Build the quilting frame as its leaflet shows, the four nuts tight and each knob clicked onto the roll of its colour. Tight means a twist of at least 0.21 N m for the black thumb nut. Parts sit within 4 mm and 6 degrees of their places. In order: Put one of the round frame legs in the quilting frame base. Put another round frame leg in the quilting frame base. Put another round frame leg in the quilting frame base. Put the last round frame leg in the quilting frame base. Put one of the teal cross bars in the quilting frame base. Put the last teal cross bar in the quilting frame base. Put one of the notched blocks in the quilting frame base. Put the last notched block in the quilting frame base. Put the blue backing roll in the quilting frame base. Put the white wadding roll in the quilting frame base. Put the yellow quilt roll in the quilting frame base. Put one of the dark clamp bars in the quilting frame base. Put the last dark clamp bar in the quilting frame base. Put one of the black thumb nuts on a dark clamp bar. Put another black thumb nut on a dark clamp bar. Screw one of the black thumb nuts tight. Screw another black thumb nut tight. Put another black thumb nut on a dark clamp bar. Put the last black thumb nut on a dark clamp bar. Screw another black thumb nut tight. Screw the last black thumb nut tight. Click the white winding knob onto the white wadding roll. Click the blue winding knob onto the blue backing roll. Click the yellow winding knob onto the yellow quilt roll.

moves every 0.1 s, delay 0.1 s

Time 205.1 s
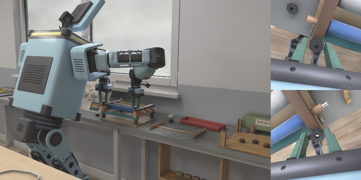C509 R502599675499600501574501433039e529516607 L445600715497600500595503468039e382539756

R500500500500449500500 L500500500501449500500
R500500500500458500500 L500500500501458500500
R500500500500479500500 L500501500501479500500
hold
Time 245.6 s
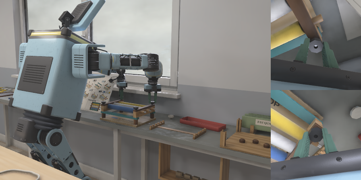C509 R531599713500600500597500526029e523525639 L473600755500600500471500596029e398532745

R500500500500500499510 L501501500500500500510
hold
hold
hold
R501500500500499499500 L500499501501499499500
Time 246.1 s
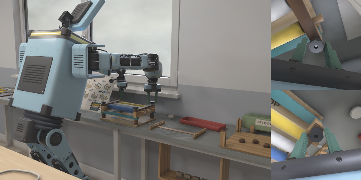C509 R531599713500600500597500526039e523525639 L474600755500600500472500596039e399532745

R501500500500483500500 L500499500501487499500
R500500500500462500500e500498500 L500500500500473500500
R500500500500451500500 L500500500499465500500
R500500500499449500500 L500500500500463500500
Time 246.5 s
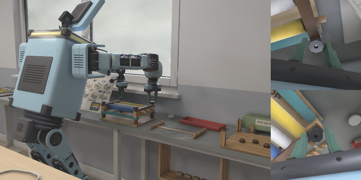C509 R531600713501600500586499552039e523524639 L474600755500600501453499588039e398532745

R500500500499449500500 L499501500500463500500
R500500500499448501500e500499500 L500500500500464500500
R500500500499448501500 L500500500500464500500
R500500500499449500500 L500500500500463499500
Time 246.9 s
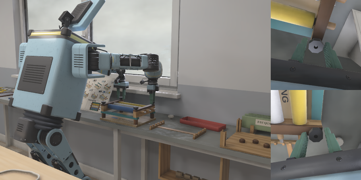C509 R531599713501600500514500599039e523525639 L474600755500600501410500543039e399532745

R500500500499449500500e500499500 L500500500500463499500
R500500500500449501500 L500500501500464500500
R500500500500448501500 L500499500500464500500
R500500499499448500500e500500500 L500499500500463500500
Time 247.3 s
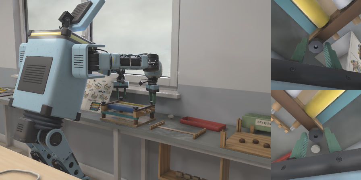C509 R531599713501600501440500580039e523525639 L473600755500600501401500489039e398532745

R500500500499449500500 L500500500500463500500
R500500501499449500500 L500501500500464499500
R500501500499449500500e500499500 L500501500500464499500e500497500
R500500500500448500500 L500500500499463500500
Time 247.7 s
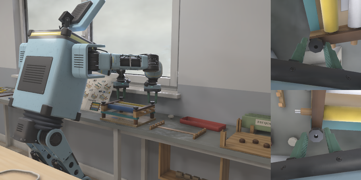C509 R531600713501600500401501514039e523525639 L473600755500600501422501438039e398532745

R500499500500448500500 L500499500499463500500
R500501499499449500500e500500501 L500501500500464500500
R500500500499449500500 L500500500501464500500
R500499501499449500500 L500500500500463500500
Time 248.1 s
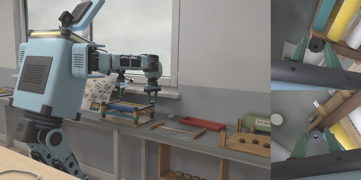C509 R531599713501600500420501440039e523525639 L474600755500600501467501406039e398532745

R500501500499449500500 L500500500500463500500
R500500500499448500500e500498501 L500500500500464500500
R500500500499448501500 L500500500500464499500
R500499501500449501500 L500500500500463499500
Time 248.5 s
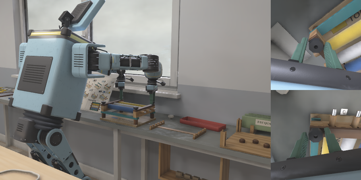C509 R531600713501600500476500403039e523526639 L474600755500600501515501401039e399532745

R500500500500449500500e501500499 L500500500500463500500
R500500499499448500500 L500500500500464500500
R500500500499449500500 L500500500500464500500
R500500500500450500500e500499500 L500499500500464500500
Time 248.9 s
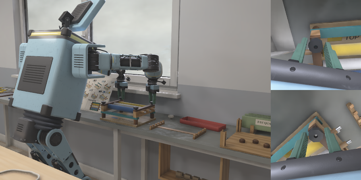C509 R531599713501600500552499415039e523526639 L474600755500600501566501424039e398532745

R500500500500466500500 L500500500500476500500
R501500500500487500500 L500500500500491500500
R500501500
R500500500500500500461 L500500500500500500461
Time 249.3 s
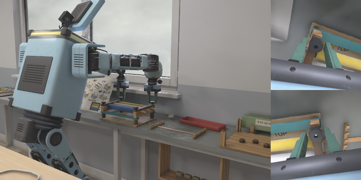C509 R531600713501600500587499450039e523526639 L473600755500600501588500453039e398532745

hold
hold
hold
R500500500500502500500 L500500500500501500500
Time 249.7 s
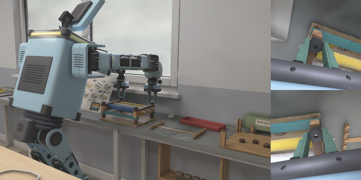C509 R531599713501600500587499450029e523526639 L473600755500600501588500453029e398532745

R500500500500518500500 L500500500500513500500
R500500500500538500500 L500500500500528500500
R500500500501549500500e500498500 L500500500500535500500
R500500500501551500500 L500500500500536500500
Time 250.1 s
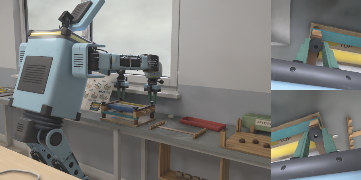C509 R531599713501600500562499421029e523526639 L473600755500600501572500430029e398532745

R500500500501551499500 L500500500500536500500
R500500500501552499500e501499499 L500500500500537500500
R500500500501552499500 L500500500500537500500
R500500500501551499500 L500500500500537500500
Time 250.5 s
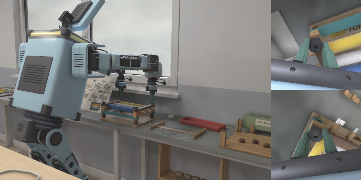C509 R531599713500600499488500401029e523526639 L473600755501600501523501403029e398532746

R500500500501551499500e500498498 L500500500500537500500
R500500500501552499500 L500500500500536500500
R500500500501552498500 L500500500500536501500
R500500500501552498500e500498498 L500500500501537501500
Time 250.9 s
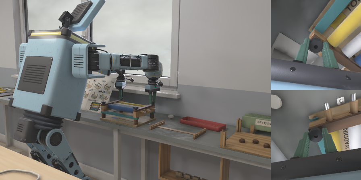C509 R531600714500600499421499439029e523526640 L473600755501600500469501405029e398532745

R500500500501551498500 L500500500501537500500
R500500500501551498500 L500500500501537500500
R500500500501552498500e501498498 L500500500501537500500
R500500499501552498500 L500500500501537500500
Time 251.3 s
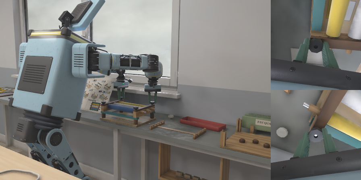C509 R531600714499600500401500512029e523526639 L473600755501600500423501437029e398532745

R500500499501551498500 L500500500501537500500
R500500499500551498500e500497500 L500500500501536500500
R500500500500551498500 L500500500501536500500
R500500500500552498500 L500500500501537500500
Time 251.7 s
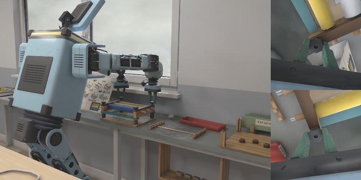C509 R531600714500600500439500579029e523525639 L473600755500600500401500487029e398532745

R500500499500552498500e500498500 L500500500501537500500
R500500499500551498500 L500500500501537500500
R500500500500551499500 L500501500501537500500
R500500500500552499500e500498501 L500501500501537500500
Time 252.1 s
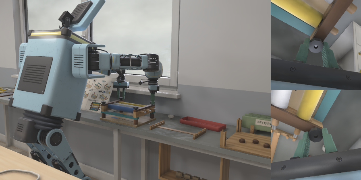C509 R531600714500600500503500600029e523525639 L473600755500600500407500536029e398532745

R500500500500552499500 L500501500501536500500
R500500500500551499500 L500501500501536500500
R500500500501551499500e500497500 L500501500501537499500
R500500500501550499500 L500501500501536499500
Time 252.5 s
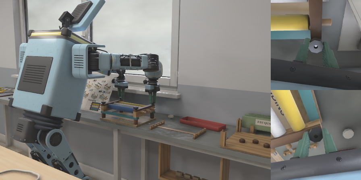C509 R531600713500600500573500569029e523525639 L473600755500600500440500580029e398532745

R500500500500534499500 L500501500501524500500
R500500500500514498500 L500501500501509500500
hold
hold
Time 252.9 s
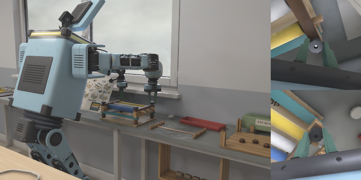C509 R531600713500600500597500525029e523525639 L473600755500600500472500596029e398532745

R500500500500499499510 L500501500501500500510
hold
hold
hold
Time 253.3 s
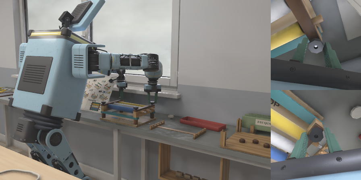C509 R531600713500600500597500525039e523525639 L473600755500600500472500596039e399532745

R501500500500499499500 L501499501500499499500
R501500500500483500500 L500499501500487499500
R500500500500462500500 L500500500500472500500
R500500500499451500500e500499500 L500500500500465500500
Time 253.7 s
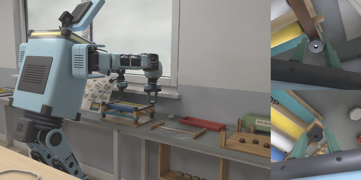C509 R531600713501600500593499536039e523525639 L473600755501600501464499593039e398532745

R500500500499449500500 L500500499500464500500
R500500500499449500500 L500500500500464500500
R500500500499449501500e499499500 L500500500500463500500
R500501500499448501500 L500500500500463500500
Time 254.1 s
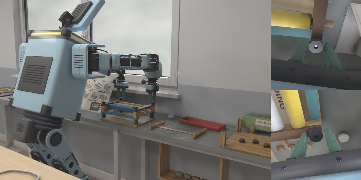C509 R531600713502600500543499590039e523525639 L474600755500600501421499562039e398532745

R500500500500448500500 L500500500500464499500
R499501499499448500500e500500500 L500501500499464499500
R500499500499449500500 L500500500499463500500
R500499501499449501500 L500500500500463500500
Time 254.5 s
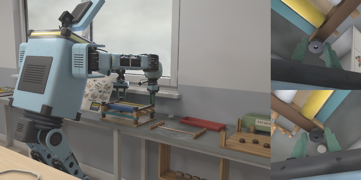C509 R531600713502600500457500590039e523525639 L474600755500600501400500503039e398532745

R500502500499449501500e500501500 L500501499500464500500
R500500501500449500500 L500499500500464500500
R500499500500448500500 L500499501500463500500
R500500499499449500500e500499500 L500500500500463500500
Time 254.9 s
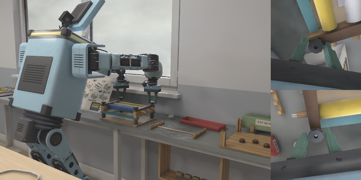C509 R531600714501600501406501534039e523526639 L473600755500600501414500449039e398532745

R500501500499449500500 L500501499500464500500
R500500501499448500500 L500500500500464499500
R500500500499448500500e500500500 L500500500500463499500
R500500500499449500500 L500500500500463500500
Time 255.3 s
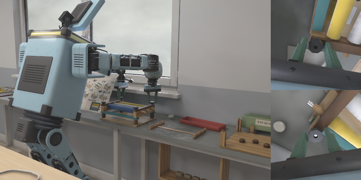C509 R531600713501600500410501457039e523526639 L473600755501600500454501411039e398533745

R500500500499449500500 L500500500500464500500
R501500500499449501500e500499500 L500500501500464500500
R501500500500449501500 L500500501500463500500e501497500
R500500500500448500500 L500500500500463500500
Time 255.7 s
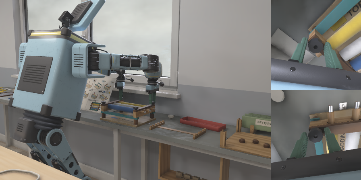C509 R531600713501600500466500406039e523525639 L473600755500600501508501400039e398532745

R499500500499448500500 L500499500500464500500
R500500500499449500500 L500501499500464500500
R500500500500449500500e501498500 L500500500500463500500
R500500499500449500500 L500500500500463500500
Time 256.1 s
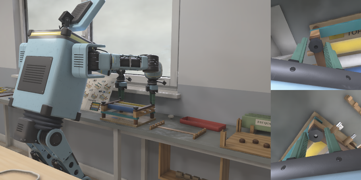C509 R531600714501600500543500410039e523526639 L474600755500600501560501420039e398532745

R500499500499450500500 L500500500500465500500
R500500500499466500500 L500499500500476499500
R500501500500487500500 L500500500
hold
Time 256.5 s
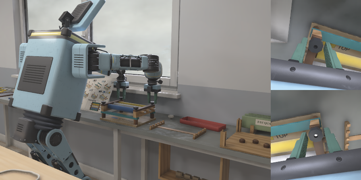C509 R531600713501600500586499449039e523526639 L473600755501600501588500452039e398532746

R500500500500500500461 L500500500500500500461
hold
R500500501
hold
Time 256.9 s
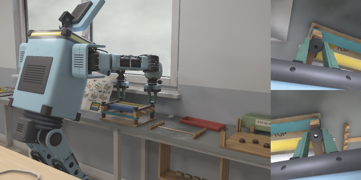C509 R531600713501600500586499450029e523526639 L474600755501600501588500452029e398532746

R500500500500502500500 L500500500500502501500
R500500500500519500500e499497501 L500500500500516501500
R500500500500540500500 L500501500500535500500
R500500500501551500500 L500501500500544501500
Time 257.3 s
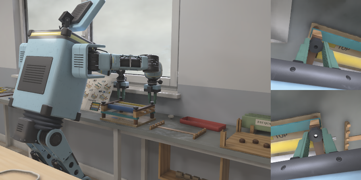C509 R531600713501600500574499433029e523526639 L474600755501600501578500437029e398532745

R501500500501554500500e501499500 L500501500500546501500
R501500500501555499500 L500501500500547501500
R501500500501555499500 L500501500501547501500
R501500500501554499500e500498499 L500501500501547501500
